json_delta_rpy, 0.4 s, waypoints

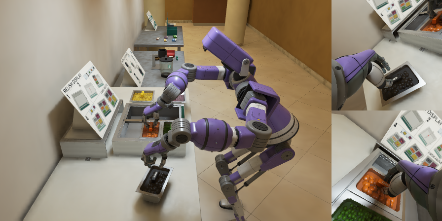R 588 172 107, 2 0 -100, 100 1 2, 11, tips 16 33 124, 24 59 125, 6 59 126, -10 44 56. L 536 508 143, 0 0 -100, -96 26 0, 29, tips 15 -25 124, 24 -69 125, 6 -68 126, -10 -40 66. Base. Camera 461 1251 817, 4 -87 -49, -100 -4 0

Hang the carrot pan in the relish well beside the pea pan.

{"right": {"position": {"x": 0.1, "y": -0.2, "z": 0.8}, "rotation": {"roll": -0.1, "pitch": 0.1, "yaw": 0.0}, "grip": 0.00, "thumb": {"thumb_x": 2.5, "thumb_y": 20.5, "thumb_z": -7.8}, "index": {"index_x": -2.0, "index_y": -10.4, "index_z": -3.9}, "middle": {"middle_x": 0.1, "middle_y": -10.3, "middle_z": -5.3}, "ring": {"ring_x": 0.0, "ring_y": 0.1, "ring_z": 0.0}}, "left": {"position": {"x": 1.3, "y": 0.4, "z": -21.1}, "rotation": {"roll": 0.4, "pitch": 0.2, "yaw": 0.0}, "thumb": {"thumb_x": 0.1, "thumb_y": 0.1, "thumb_z": 0.0}, "index": {"index_x": 0.0, "index_y": -0.1, "index_z": 0.0}, "middle": {"middle_x": 0.0, "middle_y": -0.1, "middle_z": 0.0}, "ring": {"ring_x": 0.0, "ring_y": 0.5, "ring_z": -0.5}}, "base": {"forward": -0.5, "left": 0.7, "turn_left": 0.0}}
